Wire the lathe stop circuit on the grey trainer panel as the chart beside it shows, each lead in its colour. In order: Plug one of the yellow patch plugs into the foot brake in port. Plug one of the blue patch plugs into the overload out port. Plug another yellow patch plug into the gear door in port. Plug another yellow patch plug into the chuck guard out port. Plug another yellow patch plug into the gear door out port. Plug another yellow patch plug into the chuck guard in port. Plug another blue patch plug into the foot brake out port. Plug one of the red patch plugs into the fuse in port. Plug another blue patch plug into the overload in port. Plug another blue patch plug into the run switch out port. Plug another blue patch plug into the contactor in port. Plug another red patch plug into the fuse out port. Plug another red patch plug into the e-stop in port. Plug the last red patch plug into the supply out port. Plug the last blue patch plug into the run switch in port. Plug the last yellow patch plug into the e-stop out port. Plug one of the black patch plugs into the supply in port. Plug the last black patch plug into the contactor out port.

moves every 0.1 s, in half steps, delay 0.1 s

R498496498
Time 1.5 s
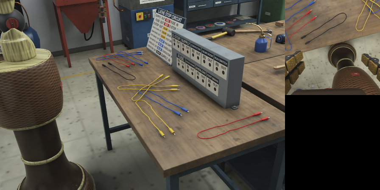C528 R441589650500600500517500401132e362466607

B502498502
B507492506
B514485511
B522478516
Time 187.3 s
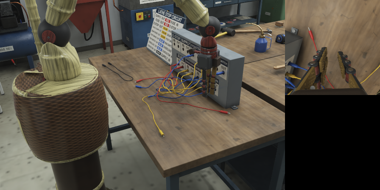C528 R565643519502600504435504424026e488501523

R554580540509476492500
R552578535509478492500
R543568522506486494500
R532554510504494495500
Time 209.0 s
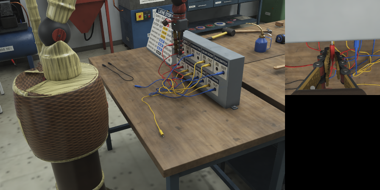C528 R544630615500600500538500408010e473496570

hold
hold
hold
R499492496501500498500
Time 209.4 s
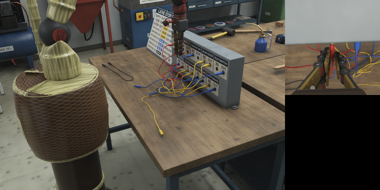C528 R545630615499600500538500408010e473497570

R503492497
R506494500
R508496501
R510496503
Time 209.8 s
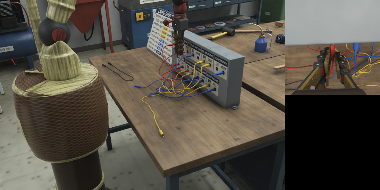C528 R546629615500600500538500408010e474497570

R510496503
R508496501
R510494501
R508494501503500497500
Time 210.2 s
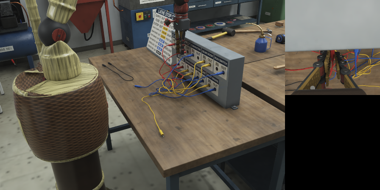C528 R547630616499600500539500408010e475498571

hold
hold
hold
R508492501
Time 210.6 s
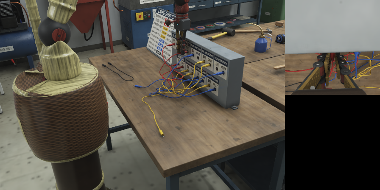C528 R548630617500600501539501408010e475498571

R514490502501500496500
R520490504
R523490507
R523492507502502494500
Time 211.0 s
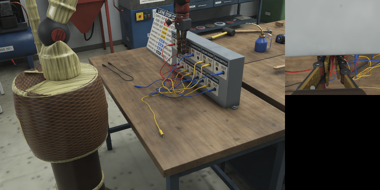C528 R549630617499600500539501408010e476499571

R514492502
R508492501
R503492499501500498500
R499494496
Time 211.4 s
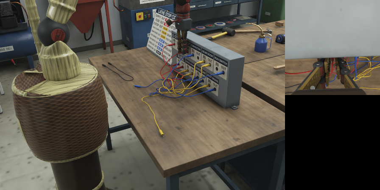C528 R550630617500600500538500408010e477500571

R495494494
hold
hold
hold
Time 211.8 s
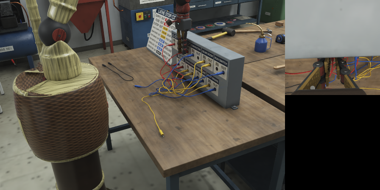C528 R550630617500600501538500408010e476499571

R497494495500500500516
R499494496
hold
hold
hold
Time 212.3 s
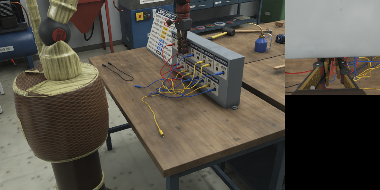C528 R550630617500600501539500408010e476499571

hold
hold
hold
hold
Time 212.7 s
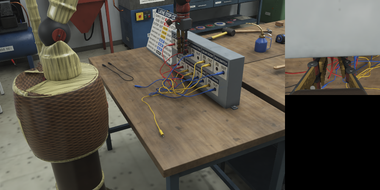C528 R550629617500600500538500408026e476499571

hold
hold
R486474491
R469454486
R437450474500494500500
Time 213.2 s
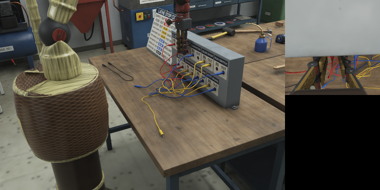C528 R549628617500600500538500408026e475498570

R409468463500482500500
R412494468500458500500
R426518481499436502500
R438532489497426501500
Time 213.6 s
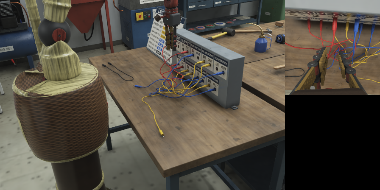C528 R533622611501600501553500415026e463487565

R442534490497424501500
R441532488499424502500
R437530486499424502500
R437528486500424500500
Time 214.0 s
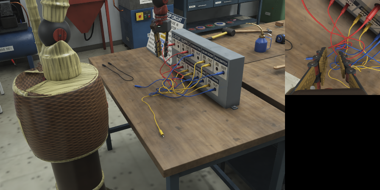C528 R520630609500600500590500457026e458486565

R439530487500424500500
R440532489500424500500
R442532490500424500500
R442530490500422500500
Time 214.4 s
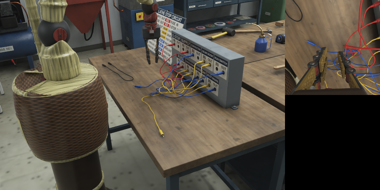C528 R506637607500600500599500514026e454486566

R439532487499424502500
R441530488501426503500
R445528487502430501500
R455522490500442500500
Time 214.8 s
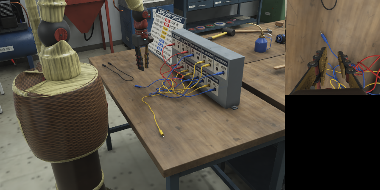C528 R493644605500600500575500566026e451487567

R465516491500458500500
R483506495502478501500
hold
R499496497500500500500
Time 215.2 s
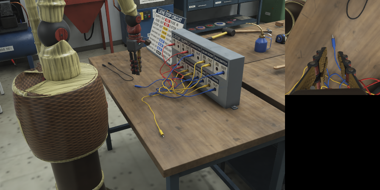C528 R486649604500600500550500587026e449487568

hold
hold
hold
hold
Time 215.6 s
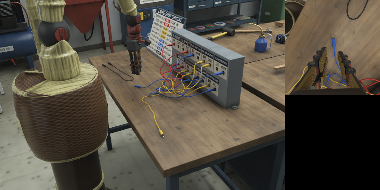C528 R486649604500600500550500587026e449487569

R499498497
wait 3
R503518497500496500500
R507542498500492500500
R509566499500490500500
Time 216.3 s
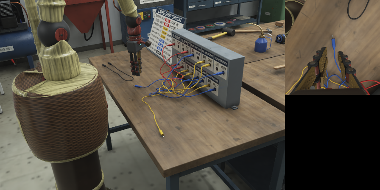C528 R486652604500600500548500588026e450489569

R509576499502488501500
R499572502
R491558503501496498500
R489538503
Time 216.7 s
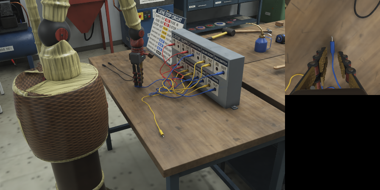C528 R488668605499600500542501591026e459500577

R492520499
R498506499
hold
hold
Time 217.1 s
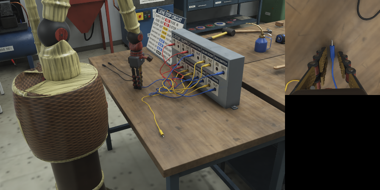C528 R487672605500600500541500591026e460504580

R497502497502500501490
R497500497502500501490
R497500497500500500490
hold
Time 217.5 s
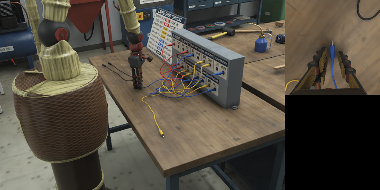C528 R487672605500600500541500591026e460504580

hold
hold
R499498497500500500480
R499498497
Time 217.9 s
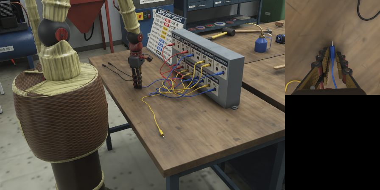C528 R486672605500600500541500591016e460504580

hold
hold
Re514498509
hold
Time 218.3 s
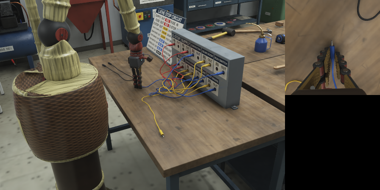C528 R486672605500600500541500591010e460504580

hold
hold
hold
R504472499500508500500
R511446499500516500500
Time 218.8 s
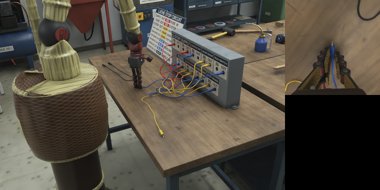C528 R486672605500600500541500591010e461504580

R519424500500526500500
R523414499500534500500
R533410496500548500500
R540416487499562502500
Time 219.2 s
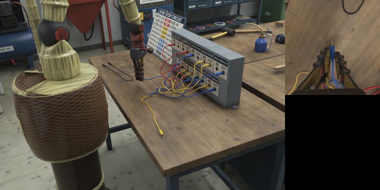C528 R490657606500600500557500582010e456494574

R545422485499570502500
R547426484500572500500
R544434480500574500500
R541440477498574499500
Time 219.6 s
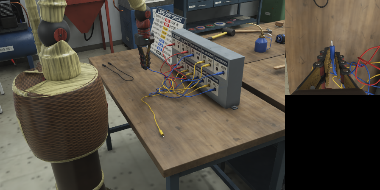C528 R500641603500600501590500544010e453485565

R537450476497574501500
R533460477500574500500
R529470476500574500500
R526474472500574500500
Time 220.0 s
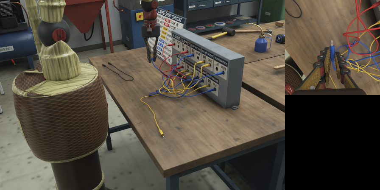C528 R508630598500600500599500489010e452481559

R525478468498574499500
R527482462498572499500
R533484448500570500500
R540484433500566500500
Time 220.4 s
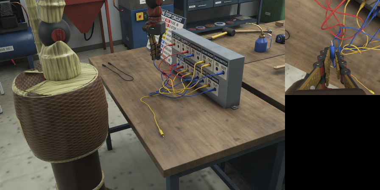C528 R514626592500600500578500438010e452479555

R544488422500550500500
R544492415498534499500
R542496415498522499500
R539498416498516499500
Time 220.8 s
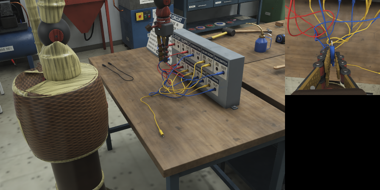C528 R523624576500600501548501412010e456479548

R534498427498512499500
R526496443498508499500
R514496469498504499500
hold
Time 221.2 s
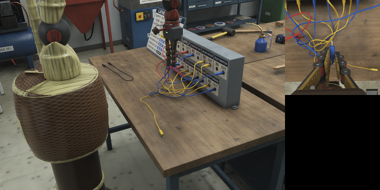C528 R531624561499600501539501408010e459480542

R497496497
hold
hold
hold
